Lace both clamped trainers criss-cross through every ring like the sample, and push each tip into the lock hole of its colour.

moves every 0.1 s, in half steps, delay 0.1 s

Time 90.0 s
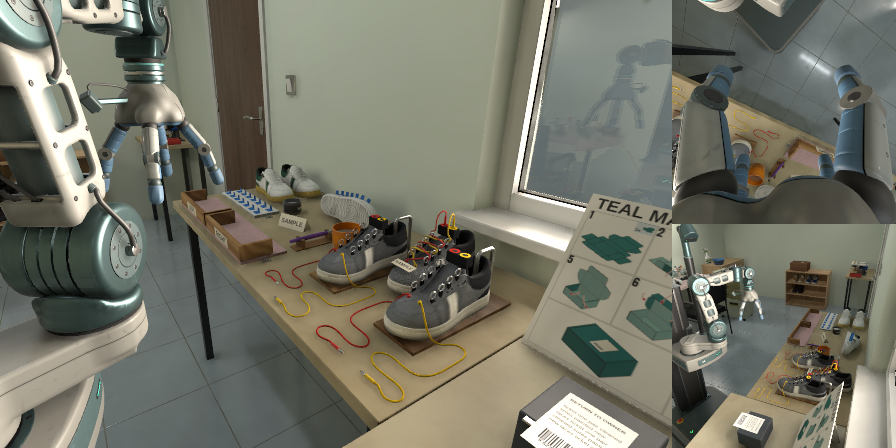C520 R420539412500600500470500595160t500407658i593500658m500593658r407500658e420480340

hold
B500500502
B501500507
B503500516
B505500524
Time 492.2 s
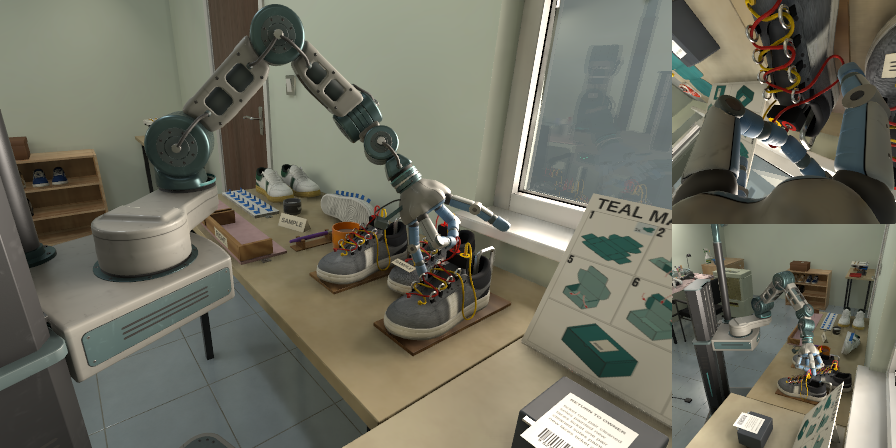C520 R557577421557574466551500586000t500492627i597500656m500508627r402500656e469480442

R502496499521500534500t500494500m500506500
R504490499523500540500t500494500i513500493m500506500r487500493
R504488499530498548500i518500490r485500491
R504490499535498557500r485500491
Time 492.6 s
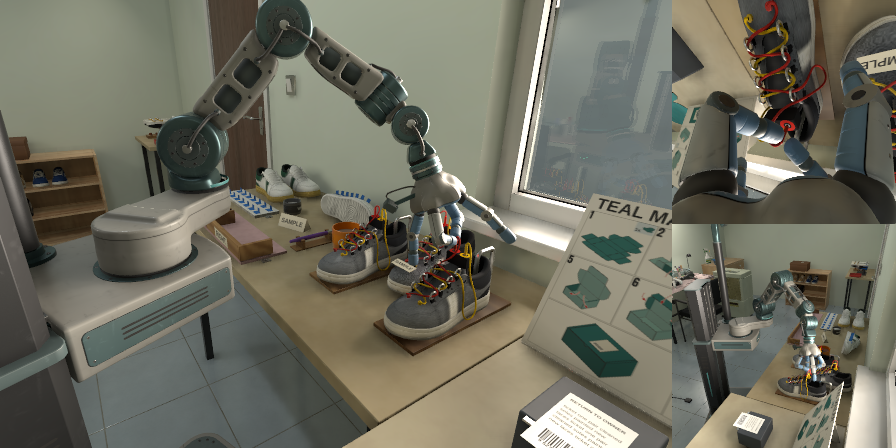C520 R557577422535591479551501586009t500486627i603500653m500514627r397500653e474477436

R503490497532500554500i514500490r486500490
R502494499526500543500i511500491r489500492
R500496500515500524500i509500493r491500492
R499498498r494500495
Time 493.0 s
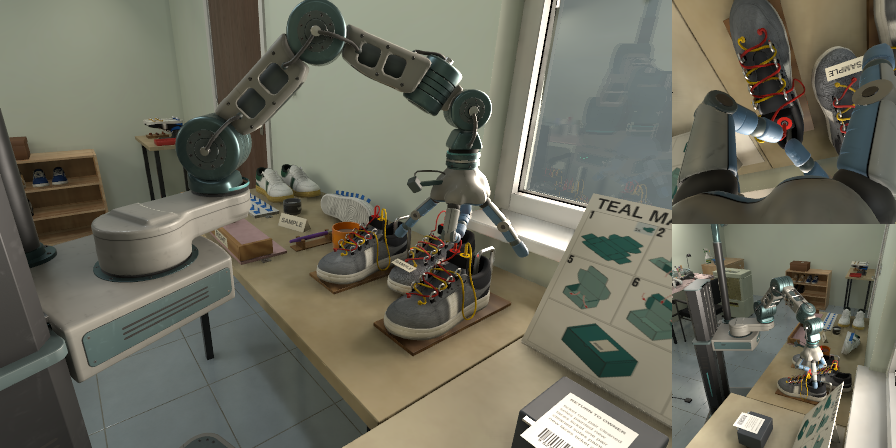C520 R556575422502600498551501586011t500485627i620500641m500515627r381500642e488480426

Ri503500498
R498500501501500502500
hold
hold
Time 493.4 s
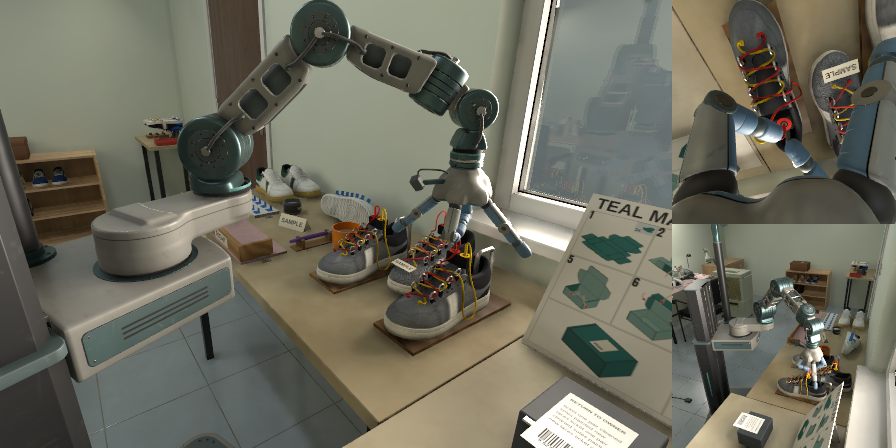C520 R556575422499600500551501586011t500485627i624500638m500515627r376500638e490481425

hold
hold
Rt500505500m500495500
hold
Rm500495500
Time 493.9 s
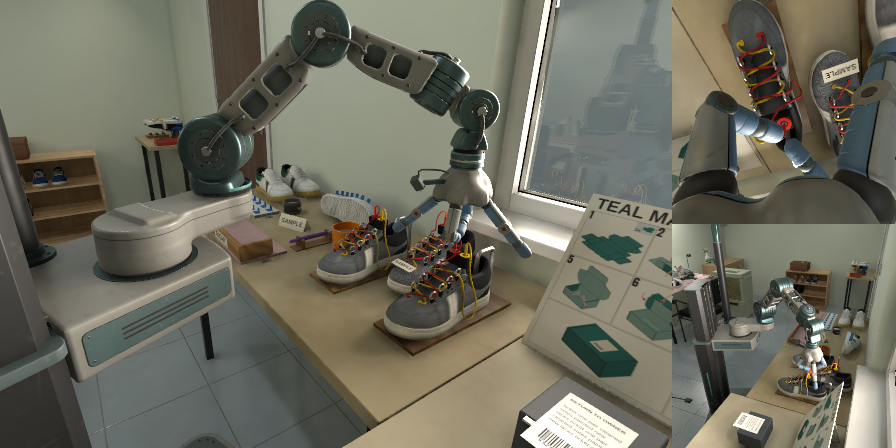C520 R556575422499600500551500586007t500487627i624500638m500513627r376500638e490481424

Rt500505500m500495500
Rt500505500m500495500
Rt500505500m500495500
Rt500505499m500499499
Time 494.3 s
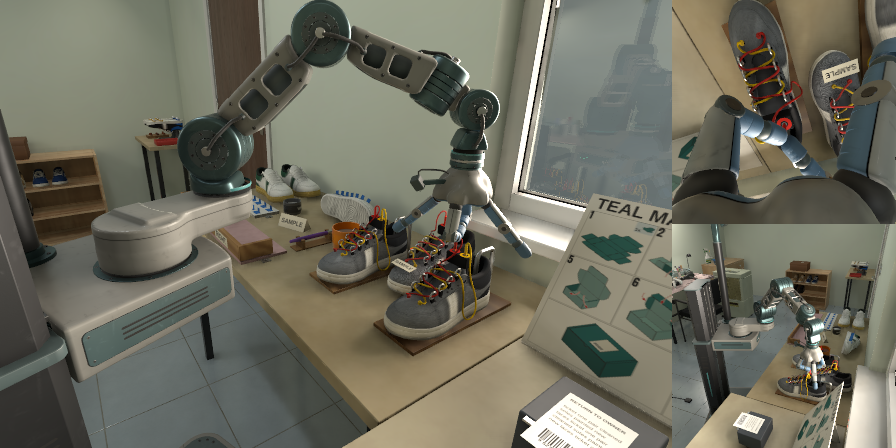C520 R556575422500600500551500586000t500492628i624500638m500509628r376500638e490481424

R500504500t500503497m500495496
R500510500t500504496i498500502m500494495r502500502
R500512500i497500503m500493494r503500503
R498514501500500500500i496500503m500493495r504500503
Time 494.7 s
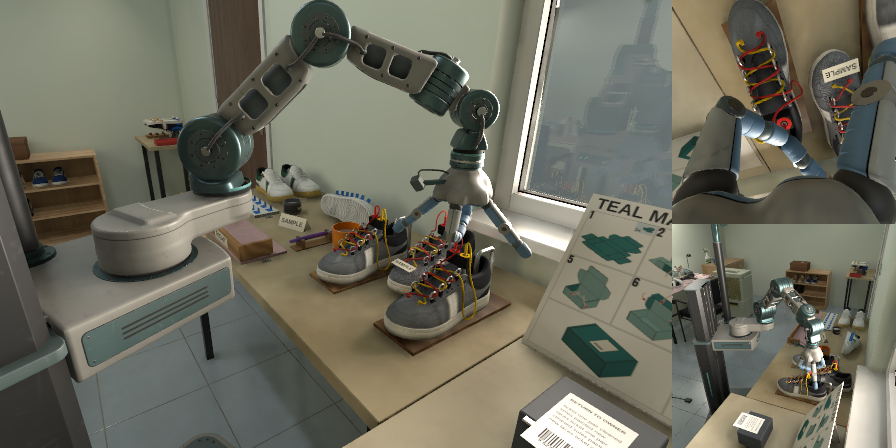C520 R556575422500600500551500586000t500493628i623500639m500509628r377500639e490481424

R498516501
R498518501t500505496i497500503m500492494r503500503
R500518500i494500505r506500505
R500520500m500491493e500512503
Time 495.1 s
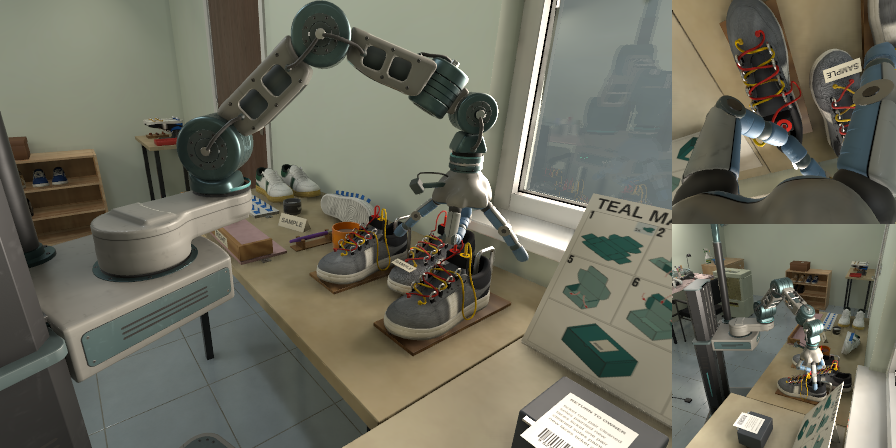C520 R556577422500600500551500586000t500493627i619500642m500509627r381500642e491482424

R498522501t500506496i497500502m500490493r503500502
R498524501t500506496i498500501r502500501
Ri498500501r502500501
R498526501t500507496i497500502m500489493r504500502
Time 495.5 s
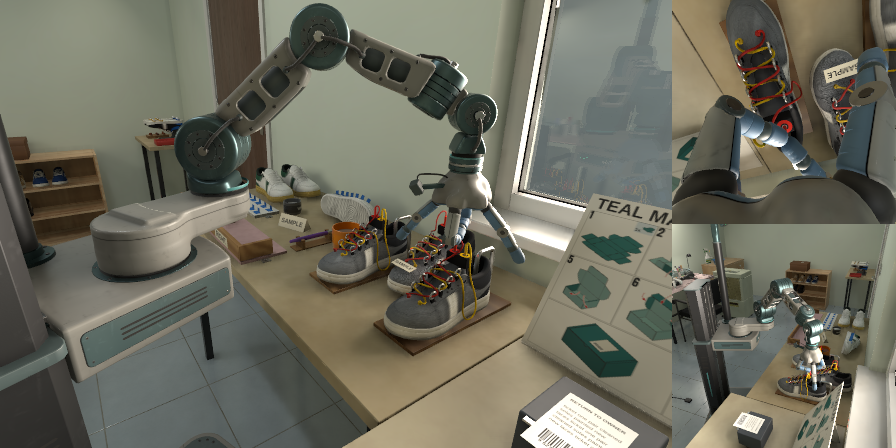C520 R556577422501600500551500586000t500492626i614500646m500509626r386500646e490483425

hold
Rt500507495i497500502m500488492r503500502
hold
Rt500508495i497500502m500487491
Rr501500501
R498522501t500504497i502500499m500492494r497500499
R498518501t500497500i510500493m500501499r491500494
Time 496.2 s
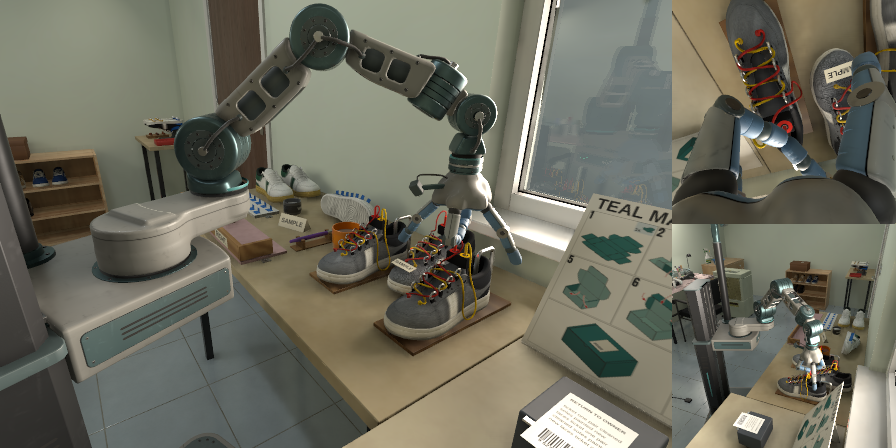C520 R556577422501600500551500586000t500492626i610500649m500509626r390500649e490483425

R500514500t500492502i513500490m500507502r487500490
R500506500t500491503i511500491m500508503r491500493
R500496500t500492503m500508504r494500494
R500486500t500497501m500504502
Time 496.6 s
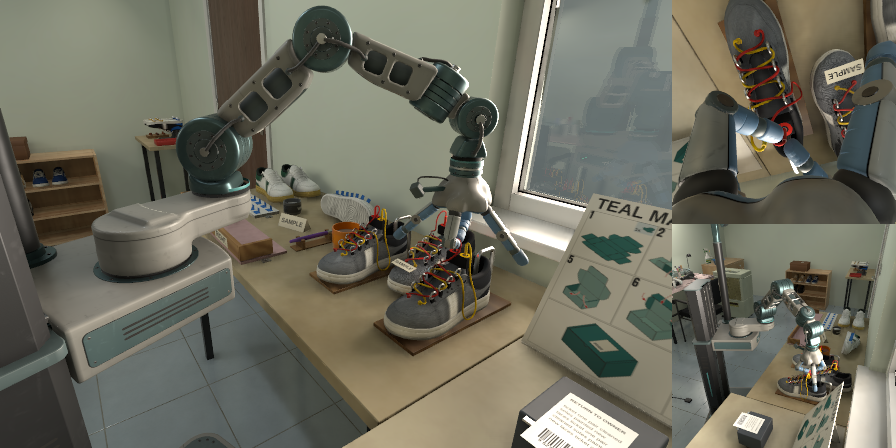C520 R556578422500600500551500586011t500484627i622500640m500515627r379500641e491483425

R502480499t500501500m500501501r498500498
R502476499t500501500
R500472500t500501500m500499500
R500470500
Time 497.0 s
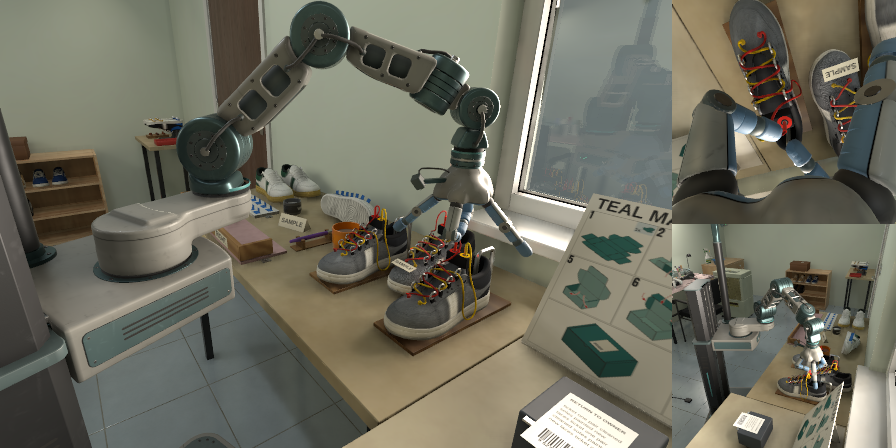C520 R556574422500600500551500586014t500484628i623500639m500517628r376500639e490482425

R500476500
R500484500
hold
R500498500
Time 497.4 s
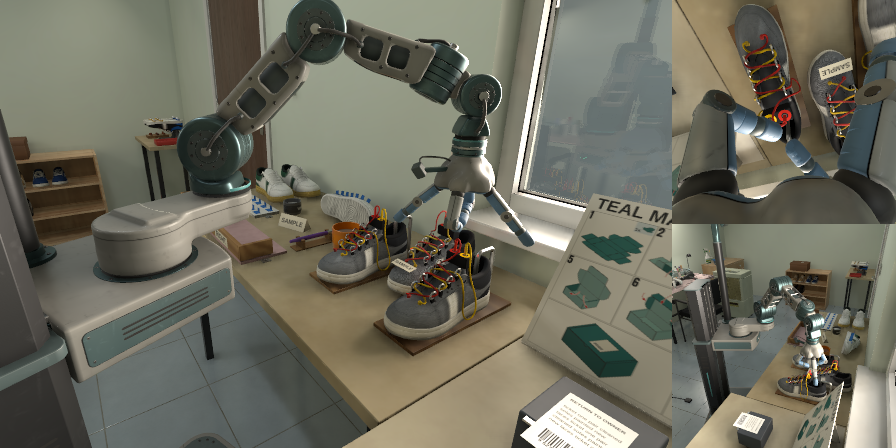C520 R556569422500600500551500586013t500484628i624500639m500516628r376500638e489480425

hold
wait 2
R495490497t500488500m500512500
R488476492t500482503m500519503
R473456486t500484503
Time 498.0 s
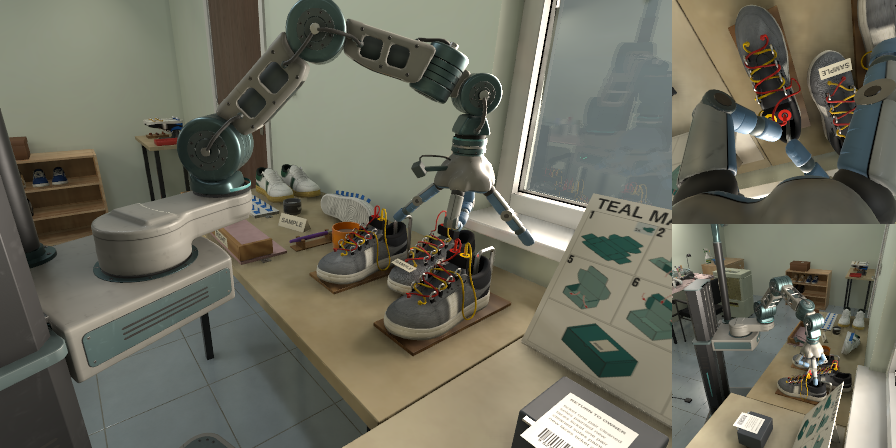C520 R556568422500600500551500586018t500481628i624500639m500518628r376500638e488479424

R458440481
R438432476
R423432471m500501500
R412434470
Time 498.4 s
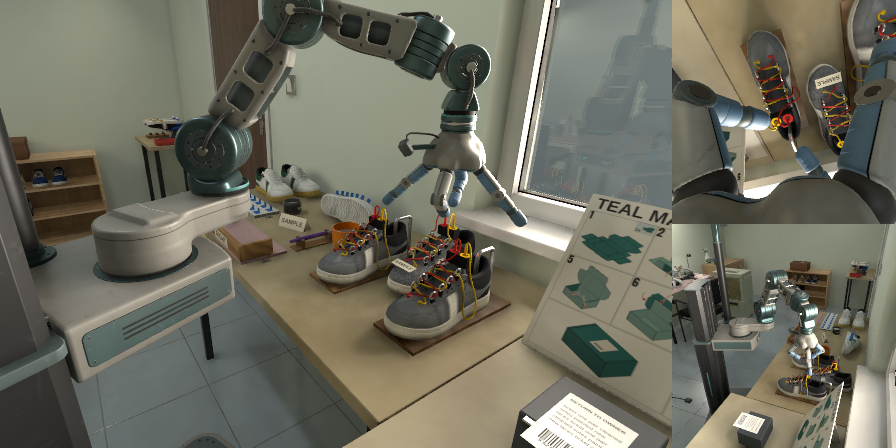C520 R547557418500600500551500586050t500466631i624500639m500534630r376500638e478472424

R406434469
R403434469
R403436469
R409440469
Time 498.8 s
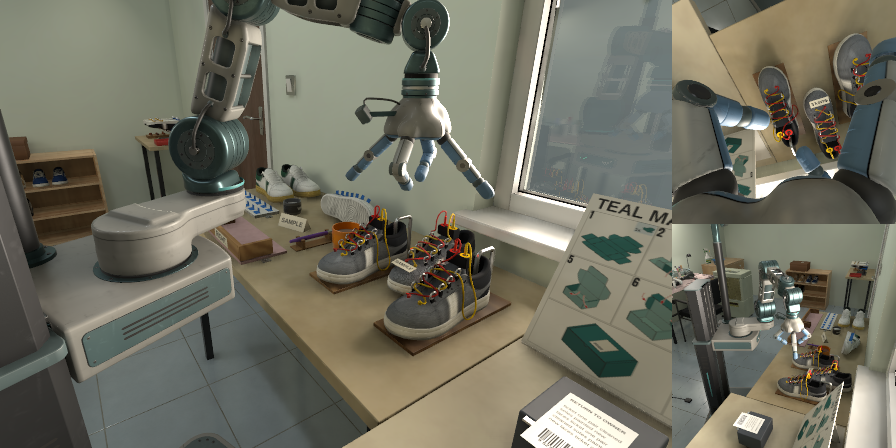C520 R528542411501600500551499586050t500465631i624500638m500535630r376500638e458464425

R418446474
R439460481
R463474487
R484488493
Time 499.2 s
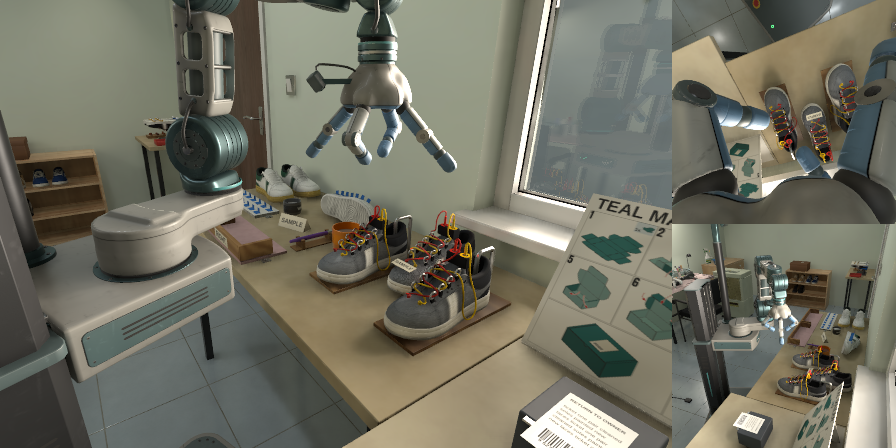C520 R511531406501600500551499586050t500465631i624500638m500535630r376500638e442461427

hold
hold
hold
hold
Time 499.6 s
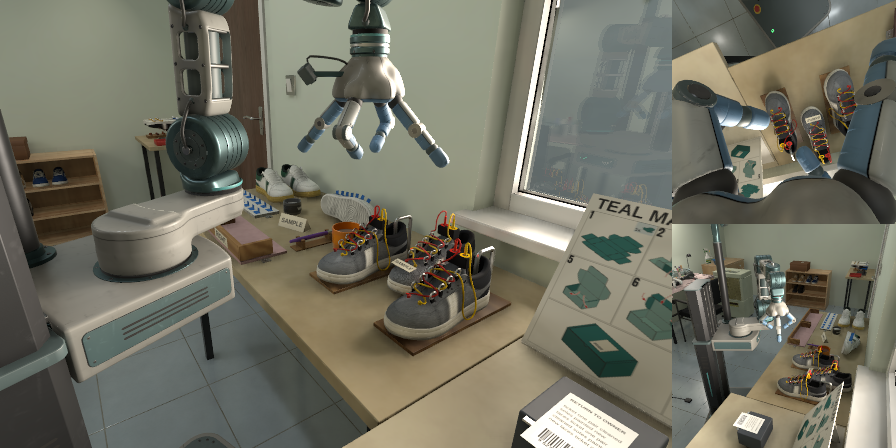C520 R509530405500600500551500586050t500465631i624500638m500535630r376500638e440461428

hold
hold
hold
hold
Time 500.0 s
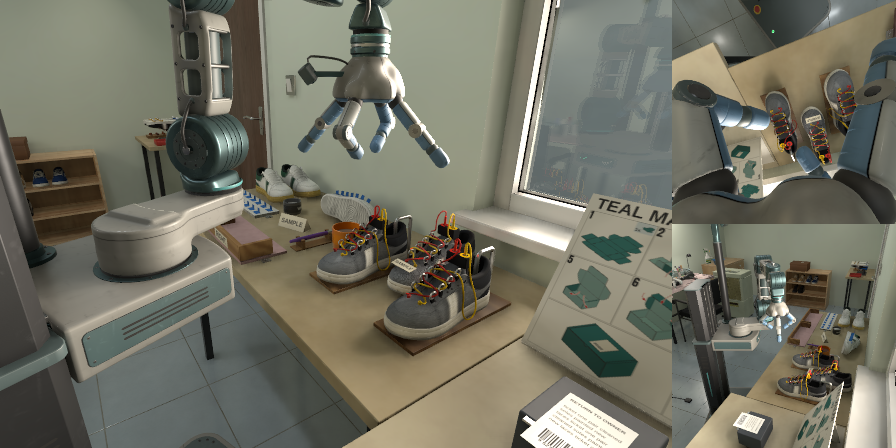C520 R509530405500600500551500586050t500465631i624500638m500535630r376500638e440461428

hold
hold
hold
hold
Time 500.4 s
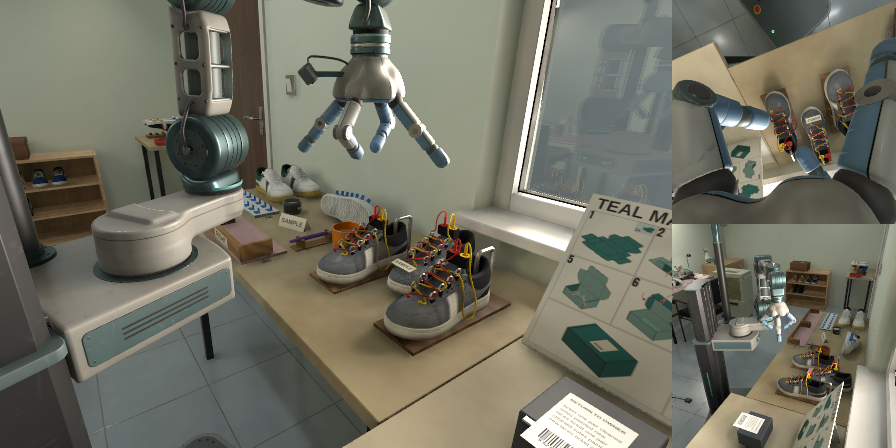C520 R509530405500600500551500586050t500465631i624500638m500535630r376500638e440461428

done
